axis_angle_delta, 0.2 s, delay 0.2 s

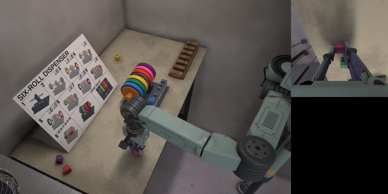R 530 439 29, 0 0 -100, 99 12 0, 24. Base. Camera 180 765 864, 45 -49 -74, -74 -67 -1

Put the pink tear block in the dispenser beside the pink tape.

position: 0.1 -0.1 1.2; gripper: 0.0
base: 0.0 0.0 0.0
